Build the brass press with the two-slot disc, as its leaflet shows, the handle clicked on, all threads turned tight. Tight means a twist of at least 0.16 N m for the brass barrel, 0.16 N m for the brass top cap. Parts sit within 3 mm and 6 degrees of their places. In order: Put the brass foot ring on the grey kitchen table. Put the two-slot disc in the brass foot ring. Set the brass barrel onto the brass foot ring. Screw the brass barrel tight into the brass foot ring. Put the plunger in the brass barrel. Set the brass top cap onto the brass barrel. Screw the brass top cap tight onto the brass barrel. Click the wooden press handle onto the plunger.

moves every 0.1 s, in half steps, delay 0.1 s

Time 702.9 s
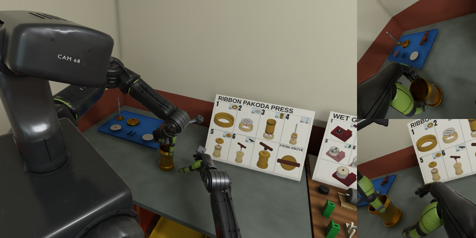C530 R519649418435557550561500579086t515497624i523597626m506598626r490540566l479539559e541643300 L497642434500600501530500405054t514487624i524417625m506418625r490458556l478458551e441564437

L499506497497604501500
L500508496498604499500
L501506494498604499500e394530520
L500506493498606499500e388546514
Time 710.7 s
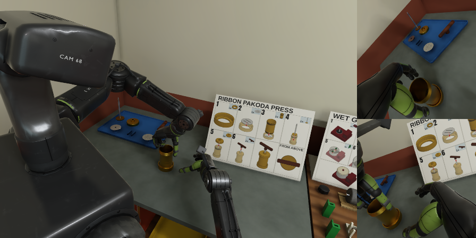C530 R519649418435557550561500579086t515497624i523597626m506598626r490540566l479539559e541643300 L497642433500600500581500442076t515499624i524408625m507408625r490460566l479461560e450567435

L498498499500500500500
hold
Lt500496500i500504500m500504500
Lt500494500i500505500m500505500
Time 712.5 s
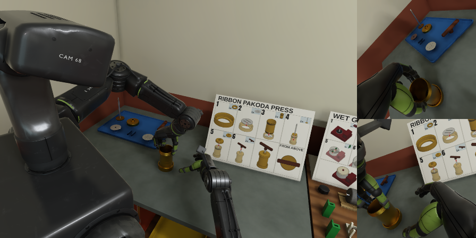C530 R519649418435557550561500579086t515497624i523597626m506598626r490540566l479539559e541643300 L496642433500600500582500442054t515487624i524418625m505418625r490460560l479460554e450567435

L499498497500502500500
L499502497500534500500r500499498l500499498
L499506497500576500500e474484508
L499506497498598499500
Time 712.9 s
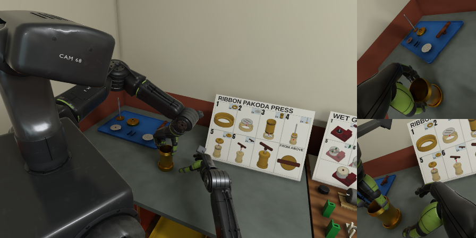C530 R519649418435557550561500579086t515497624i523597626m506598626r490540566l479539559e541643300 L496643433500600501563500422054t514487624i524418625m505418625r490459558l479459552e447565436

L499506497498604499500m501514497r500499499l500499499
L499506497500604500500e433486518
L500506496499606502500
L499506495497606501500t503472495r499499499e403516521
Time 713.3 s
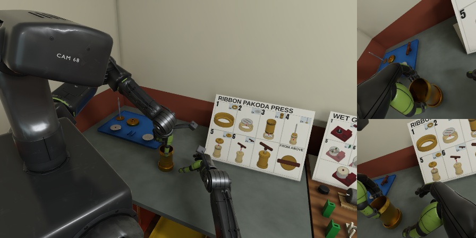C530 R519649418435557550561500579086t515497624i523597626m506598626r490540566l479539559e541643300 L496643434500600500489500401054t513487624i524418625m506418625r490458557l478459551e432562439

L499506495498604499500e389536521
L499506495498604499500e387542513
L499506495497604501500t505472495r500499499
L500506493498592499500
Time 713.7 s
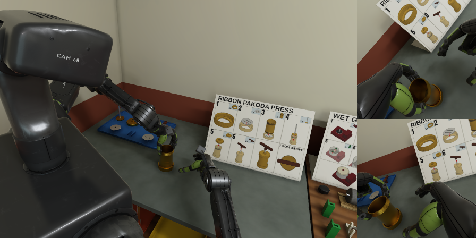C530 R519649418435557550561500579086t515497624i523597626m506598626r490540566l479539559e541643300 L496643434499600500422500437054t513487624i524418625m506418625r490458556l478458551e409569442

L498508492498580499500
L497508493497572501500
L497508493497564501500e490488497
L497508493497558501500e500502500
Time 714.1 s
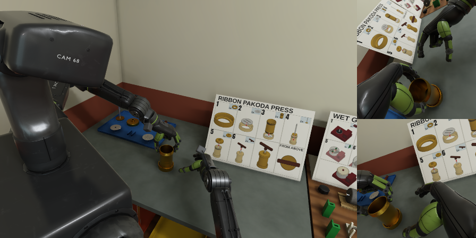C530 R519649418435557550561500579086t515497624i523597626m506598626r490540566l479539559e541643300 L496643434500600500401500487054t513488624i524418625m506418625r490457556l478458551e402568441

L499508495499556502500t506471494i498515498e497526505
L499508495499556502500e498546508
L497508493499562502500e506554509
L497506493497568501500e514560508
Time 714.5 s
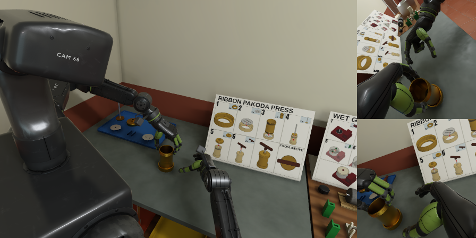C530 R519649418435557550561500579086t515497624i523597626m506598626r490540566l479539559e541643300 L497643434500600501405500530054t516488624i524418625m506419625r490457556l478458551e402575442

L497506493497574501500e532560510
L496506495499588502500
L496508495499600502500
L498508496499604502500t502472494
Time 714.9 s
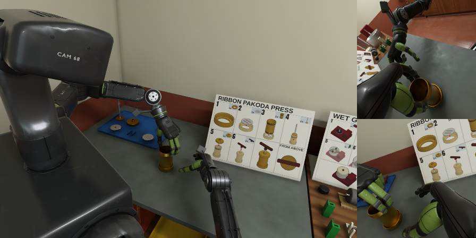C530 R519649418435557550561500579086t515497624i523597626m506598626r490540566l479539559e541643300 L497643434501600501442500582054t516488624i524418625m506419625r490457556l478458551e413585444

L496506495499604502500e597508498
L496506495499604502500
L495506497499604502500e600496486
L497506498501604503500
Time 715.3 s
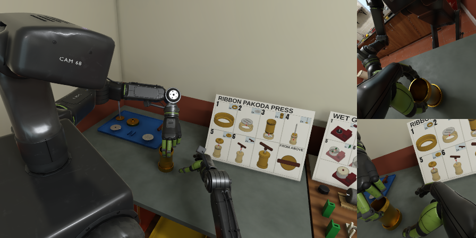C530 R519649418435557550561500579086t515497624i523597626m506598626r490540566l479539559e541644300 L497643433501600500517500599054t515488624i524418625m506419625r490457556l478458551e433585442

L496506500501604503500
L496506500501604503500e570494477
L496506500502604501500e560476478
L497506501502604501500e547470480
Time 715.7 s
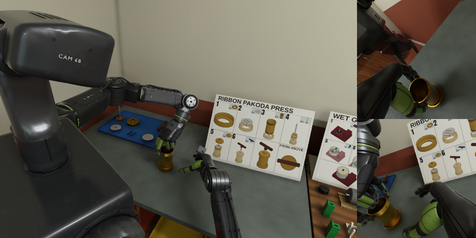C530 R519649418435557550561500579086t515497624i523597626m506598626r490540566l479539559e541643300 L497643433501600500582499558054t516488624i524418625m506419625r490457556l478458551e447582438

L497504501501594503500t501471495e535464481
L496504502501556503500
hold
L497504501500504500500
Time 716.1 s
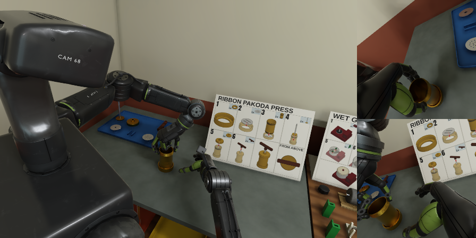C530 R519649418435557550561500579086t515497624i523597626m506598626r490540566l479539559e541643300 L497643433500600500598500517054t514488624i524418625m506419625r490457556l478458551e451577436

L497504501
hold
Lt502479497i499510499m500510498
Lt501494500i500503500m500503500
Lt500501500i500499500m500499500
Lt500503500i500497500m500497500
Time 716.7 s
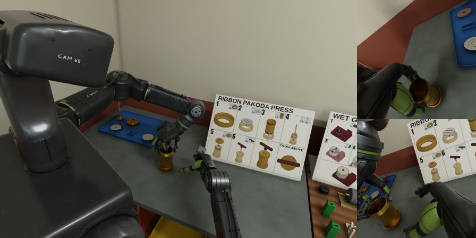C530 R519649418435557550561500579086t515497624i523597626m506598626r490540566l479539559e541643300 L496643433500600500599500516057t514489624i524417625m506418625r490457556l478458551e451577436

Lt500506500i500495500m500495500r500500501
Lt501512500i500488500m500488500r500501502l500501504
L498498499t501509500i500493500m500491500r500502506l500501503
Lt501504500m500495500r500501504l501502506
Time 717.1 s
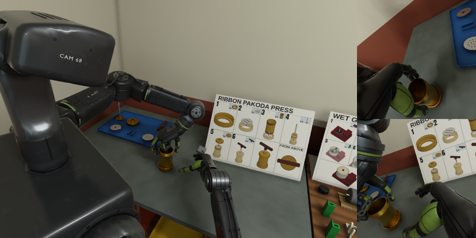C530 R519649418435557550561500579086t515497624i523597626m506598626r490540566l479539559e541643300 L496644433500600500599500517077t514499624i524407625m506408625r490458558l478459554e451577436

Lm500501500r500503504l501501504
L499498497r500502504l500500503
Lm500501500l500500502
Lt500499500
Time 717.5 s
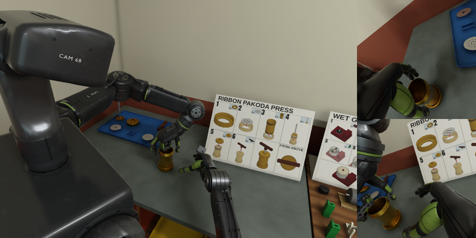C530 R519649418435557550561500579086t515497624i523597626m506598626r490540566l479539559e541643300 L496644433500600500599500517076t515499624i524408625m506408625r490461564l478460558e451577436

L499496497500490500500r500499501e504496498
L499492495500450500500r500499501l501500501e496502502
L498490492500412500500r500499501e482510510
L496494495500396500500e466512517
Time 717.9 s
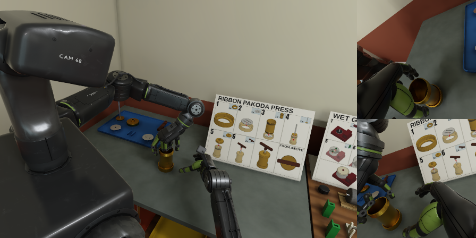C530 R519649418435557550561500579086t515497624i523597626m506598626r490540566l479539559e541643300 L496643432500600500587500550075t515498624i524408625m506408625r490460565l479460559e449577437

L498496499500394500500r500500501
L498498499500394500500
L497498498501394498500e427502524
L497498498501394498500
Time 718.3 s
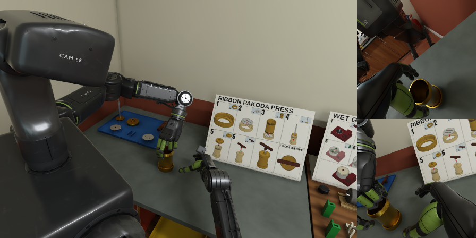C530 R519649418435557550561500579086t515497624i523597626m506598626r490540566l479539559e541643300 L496643433500600500524500597075t515498624i524408625m506408625r490460566l479460559e436579441

L498496496500394500500e405494515
L499498497500392500500
L499498497501392498500e405490503
L499498497501396498500
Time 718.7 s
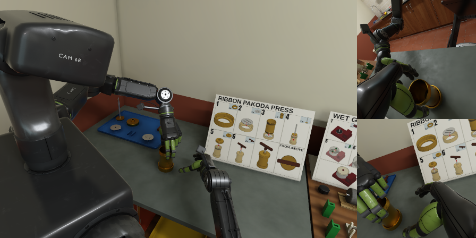C530 R519649418435557550561500579086t515497624i523597626m506598626r490540566l479539559e541643300 L496643433499600500446499584075t515498624i524408625m506408625r490460566l479460559e415577444

L499496497501400498500e428474491
L500496496501416498500
L500496496501432498500
L500498496500438500500
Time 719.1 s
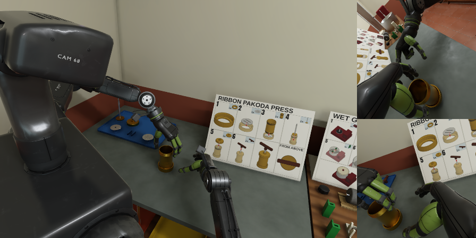C530 R519649418435557550561500579086t515497624i523597626m506598626r490540566l479539559e541643300 L496643433500600500406500534075t515498624i524408625m506408625r490460566l479460559e404571442

R496502502498498499500 L498498496500442500500
R488510509498492496500 L499496495500444500500e493484496
R480516514497488493500 L500496496500446500500e495510501
R480518514497488493500 L501498498502446501500e497526505
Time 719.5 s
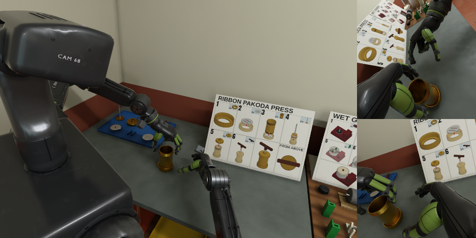C530 R516652420434560546557500582086t515497624i523597626m506598626r490540566l479539559e541642303 L496643432500600499400499492075t515498624i524408625m506408625r490460566l479460559e401569441

R473526521495484492500 L501498498502436501500e505542508
R459536529493478489500 L501498498503422499500e517548510
R449538534493476489500 L501496498501410498500
R439532535495482492500 L501496498501402498500
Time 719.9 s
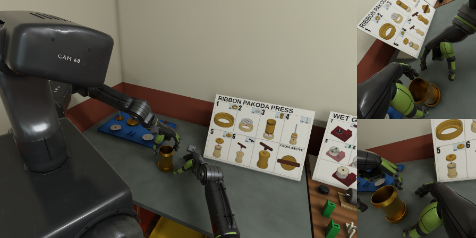C530 R508660426433566533544500590086t515497624i523597626m506598626r490540566l479539559e539639312 L496643433500600499420500440075t515498624i524408625m506408625r490460566l479460559e406577443

R435524531498490496500 L502498497502396501500
R443516524 L502498497502394501500e613496498
R457510516 L500498496502406501500e604488491
R478502505 L500496496502448504500
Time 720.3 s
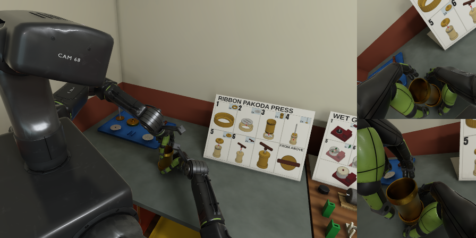C530 R496664432433568529540500592086t515497624i523597626m507597625r490540566l479539559e533640320 L496643433502600500484500401075t515498624i524408625m506408625r490460566l479460559e426576443

L499498497501484503500
L497498498
hold
Rt500508500i500493500m499492500 L499498497t500495500i500507500m500505500
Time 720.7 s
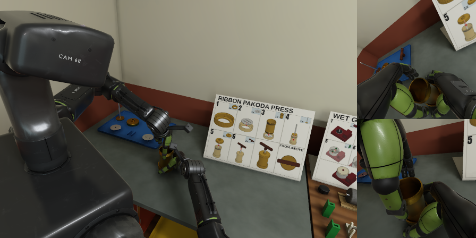C530 R495664432433568529540500592086t515497624i523597626m507598625r490540566l479539559e532641320 L496643433501600500491500400075t515498624i524408625m506408625r490460566l479460559e429576443

Rt500512500i500489500m499488500
Rt500512500i500489500 Lt500495500i500506500m500505500
Rt500510500i501490500m500488500 Lt500495500i500506500m500505500
Ri500498500m500497500 Lt500495500i500501500m500505500
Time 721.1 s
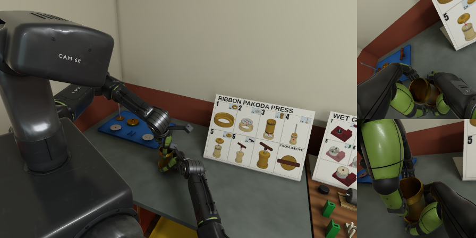C530 R495664432433568529540500592064t515508624i524586626m507588625r490540566l479539559e532641320 L496643433500600500490500400064t515493624i524415625m506414625r490460566l479460559e429576443

Rt501518499i499493500m499492499r500501498l500500498 Lt500495500m500505500
Rt502532495i499487499m499487498r500500497l501500497 Lt500495500m501500500
Rt502535494i499485499m499484497 Lt500496500
Rt502535492i499482498m499481496r500500497l501501497 Lt500499500i500502500m500502500
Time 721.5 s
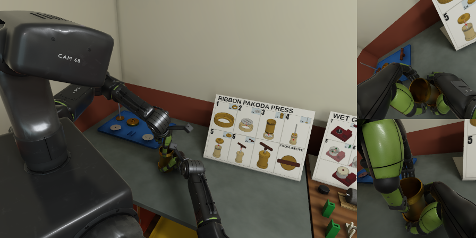C530 R495664432433568529540500592060t515511625i524584626m507587625r490540563l479539557e532641320 L496643433500600500490500400058t515488624i524415625m507415625r490460566l479460559e429576443

Rr500500497 Lt501486499i499509500m499509499r500499498l500500499
Rt503533493i497488499l500500498 Lt502474495i499516499m499516497r500500497l500500497
Rt503528495i497491499m500484497r500500497l500500498 Lt502466492i498519498m500519495
Rt503524496i498493499m500487498l500500498 L499498497500512500500r500500497
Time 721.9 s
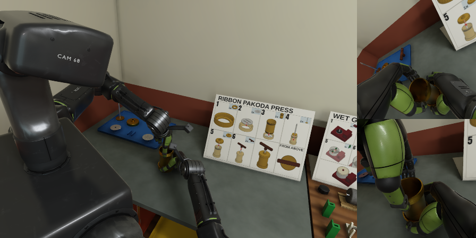C530 R495664432433568530540499592058t514511625i525581625m506587625r490540560l479540554e532641320 L496643433500600500490500400054t515486624i524417625m506417625r490460563l479460557e429576443

Rt502519498i498495500m501489499r500501497l500501498 L501502498500548500500t502466491i498520497m500519495r500500497l501500498
Rt502515498i498497500m501491499l500501498 L501504498500582500500l501499498e421500506
R500500500498500499500t501513499i498497500m501492499 L499504497500596500500m500519496r500500497l501499498
Rm500490499r499501499 L500504496498596499500i498519498l500500498
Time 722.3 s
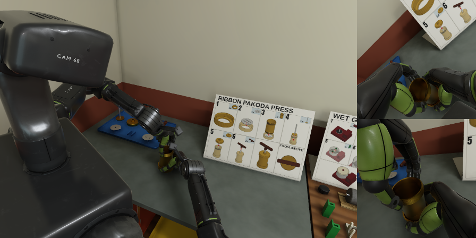C530 R495664432433568530540499592060t515510624i525582625m506588625r490541557l478541552e532641320 L496643433500600500442500418054t515486624i524417625m505418625r490460560l479460555e414576443

Rt502516499i498496500m500489499l500501499 L500504496498594499500r500499497l500500498e421500492
R501500498t503522497i498494500m500487498 L499504495500590500500
Rt503525497i498493500m500487498r500501499 L499504495500578500500t504465491i499518498l500499498e465490493
Rt503525496i498492499 L499504495497568501500r499499498
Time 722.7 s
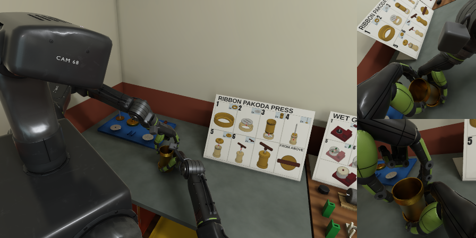C530 R495664432433568530540499592059t515510625i524582625m506587625r490542557l478542551e532641320 L496643433500600501405500470054t514486624i524418625m505418625r491459558l479459553e401575442

Rr500501499 L499506495497564501500
Rt503524497i498493500 L499504495498562499500
L499504495500562500500m501518496r500498499l500499499e505522503
Rt502522497i497494500m501487498 L501504494499562502500e510540506
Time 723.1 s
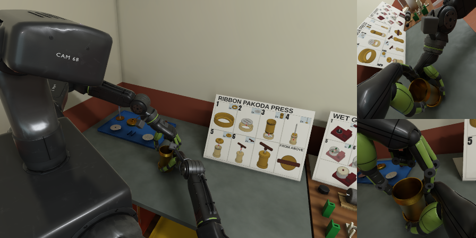C530 R495664432433568530540499592059t515510625i524581625m506587625r490543556l478542551e532641320 L496643433500600501401500517054t514487624i524418625m505418625r490458556l478459551e400575442

L501504494497570501500e521556508
Rt502521497m501488498 L500504493497580501500
Rt502520497 L500504493499590502500
L500506493499596502500
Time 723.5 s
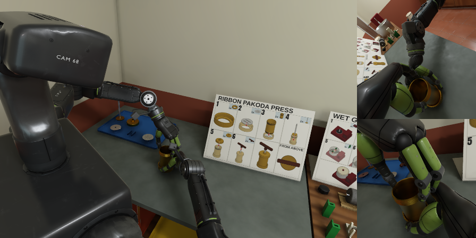C530 R495664432433568530540499592059t515510624i524581625m506587625r490543556l478542551e532641320 L496643433500600501427500568054t514487624i524418625m506418625r490457556l478458551e408584443

Ri498495500 L500504493497598501500
Rt503522497i498494500 L498504492499600502500
L498504492499578502500
L497504493499538502500
